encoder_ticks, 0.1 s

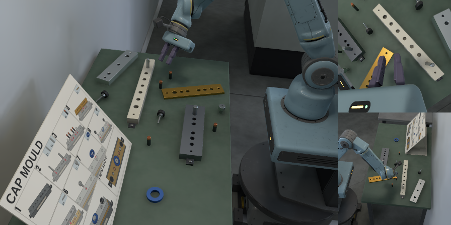R joints 8 27 -5 113 52 56 43, 574 21 114, 35 60 -73, 86 -51 -1, 20. Torso joints 295. Camera 470 983 724, 6 -75 -66, -99 -12 5
2136,2357,1987,3331,2641,2688,2538,20,295

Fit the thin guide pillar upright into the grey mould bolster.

2043,2361,1885,3291,2595,2579,2799,20,295
